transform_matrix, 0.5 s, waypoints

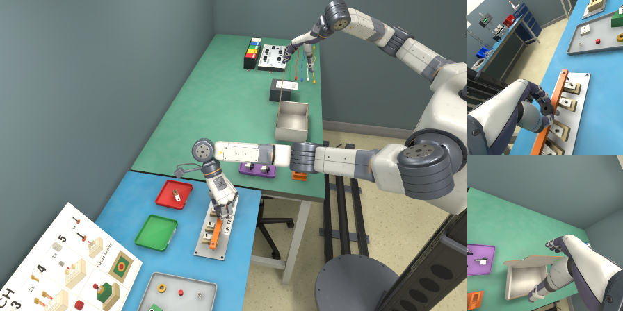R 600 -126 373, 0 0 -100, 100 0 0, 96, tips 15 -12 123, 21 106 124, 4 106 125, -13 107 122, -28 104 102. L 518 406 67, 0 0 -100, 98 -21 0, 22, tips 16 -29 124, 24 -65 125, 6 -66 125, -10 -40 63, -21 -39 57. Camera 81 846 886, 48 -56 -67, -76 -66 0
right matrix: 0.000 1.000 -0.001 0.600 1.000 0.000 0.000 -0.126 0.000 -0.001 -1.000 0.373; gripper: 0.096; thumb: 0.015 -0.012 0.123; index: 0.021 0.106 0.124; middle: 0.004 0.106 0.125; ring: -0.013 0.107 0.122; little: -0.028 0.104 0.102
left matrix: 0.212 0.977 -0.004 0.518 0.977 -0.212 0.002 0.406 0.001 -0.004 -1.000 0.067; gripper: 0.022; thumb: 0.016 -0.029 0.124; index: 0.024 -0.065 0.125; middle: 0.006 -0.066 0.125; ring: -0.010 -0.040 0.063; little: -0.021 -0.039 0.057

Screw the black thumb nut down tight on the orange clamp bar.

right matrix: 0.000 1.000 0.000 0.599 1.000 0.000 0.000 -0.126 0.000 0.000 -1.000 0.373
left matrix: 0.715 0.699 0.004 0.516 0.699 -0.715 0.003 0.408 0.005 0.001 -1.000 0.068; gripper: 0.007; thumb: 0.017 -0.054 0.115; index: 0.022 -0.055 0.121; middle: 0.006 -0.055 0.120; ring: -0.010 -0.041 0.058; little: -0.021 -0.040 0.053
